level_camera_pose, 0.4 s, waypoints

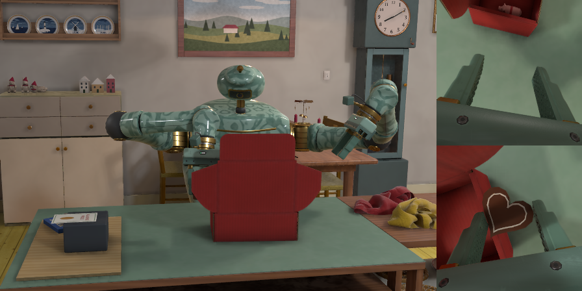R -44 416 1553, -3 94 -35, -100 -1 4, 52. L 358 311 1608, -59 81 -6, -8 2 100, 56. Base. Camera 545, 0 18 98, 100 -1 0
R489604638497594465400499504052 L589578652441581494492502600056 B500500500

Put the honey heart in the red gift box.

R525606645498596473400499504051
